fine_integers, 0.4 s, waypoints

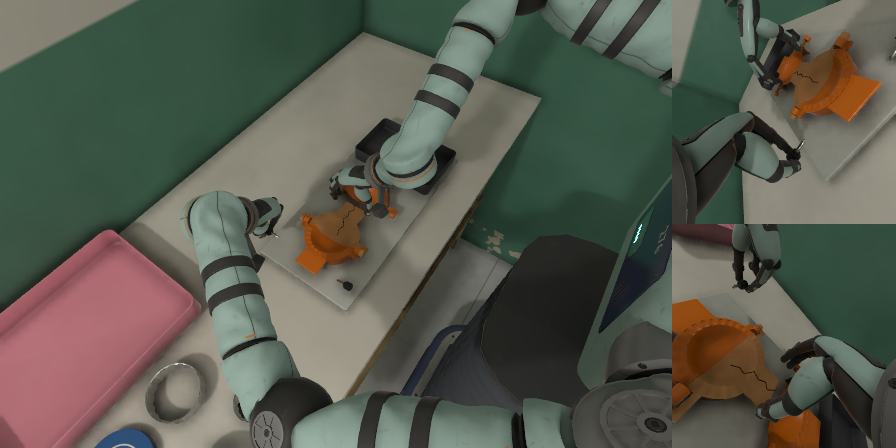R 504 -12 69, 0 0 -100, 100 0 0, 62, tips 12 2 105, 18 77 106, 3 77 106. L 603 132 67, 23 0 -97, -1 100 -1, 5, tips 13 -26 104, 13 -49 106, 6 -38 52. Base. Camera 251 357 678, 34 -42 -84, -81 -59 -3
50400,-1159,6909,22167,22223,50,6215,1246,204,10464,1770,7691,10554,342,7668,10556,60287,13220,6672,-101,29137,-74,492,1284,-2613,10421,1336,-4926,10560,571,-3805,5236,0,0,0

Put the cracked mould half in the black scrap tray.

50271,-1218,3764,22168,22224,48,6166,1311,173,10450,1767,7698,10550,346,7620,10558,60296,13202,6666,-98,29139,-69,0,1352,-3627,10124,1455,-3897,10235,570,-3811,5233,9,9,1
